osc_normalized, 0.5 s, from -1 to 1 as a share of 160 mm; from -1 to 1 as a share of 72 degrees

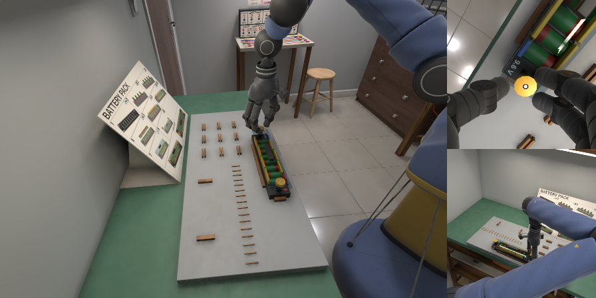R 486 -553 912, 0 0 -100, 100 4 0, 25, tips 0 -24 176, 15 23 178, -15 23 178. Base. Camera 930 -92 1332, -40 -66 -64, -83 55 -5

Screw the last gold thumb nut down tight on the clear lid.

[0.017, -0.016, -0.002, -0.004, 0.000, 0.714, 0.66, 0.000, 0.000, 0.000, 0.000, 0.000, 0.000, 0.000, 0.000, 0.000, 0.000, 0.000, 0.000]
